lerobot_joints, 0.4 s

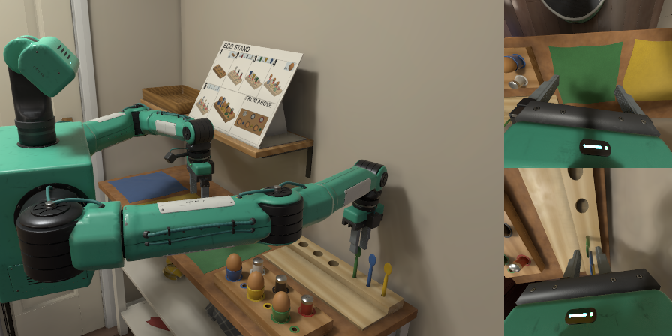R joints 90 9 -95 36 -86 87 -76, 810 -139 126, 0 1 -100, 97 23 0, 29. L joints 87 51 -80 125 93 -97 75, 460 200 178, 0 0 -100, 0 100 0, 110. Torso joints 591. Base. Camera 116 -977 741, 38 86 -35, 92 -39 3
{"right_j1.pos": 90.5, "right_j2.pos": 9.0, "right_j3.pos": -94.8, "right_j4.pos": 36.4, "right_j5.pos": -85.6, "right_j6.pos": 87.4, "right_j7.pos": -76.1, "right_grip.pos": 26, "left_j1.pos": 87.0, "left_j2.pos": 50.7, "left_j3.pos": -80.0, "left_j4.pos": 125.3, "left_j5.pos": 92.8, "left_j6.pos": -97.4, "left_j7.pos": 74.6, "left_grip.pos": 100, "t1.pos": 591.0, "forward.pos": 0.0, "left.pos": 0.0, "turn_left.pos": 0.0}

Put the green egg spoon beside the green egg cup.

{"right_j1.pos": 88.3, "right_j2.pos": 8.7, "right_j3.pos": -95.2, "right_j4.pos": 35.9, "right_j5.pos": -86.3, "right_j6.pos": 85.2, "right_j7.pos": -76.3, "right_grip.pos": 26, "left_j1.pos": 87.0, "left_j2.pos": 50.7, "left_j3.pos": -80.0, "left_j4.pos": 125.3, "left_j5.pos": 92.8, "left_j6.pos": -97.4, "left_j7.pos": 74.6, "left_grip.pos": 100, "t1.pos": 591.1, "forward.pos": 0.0, "left.pos": 0.0, "turn_left.pos": 0.0}
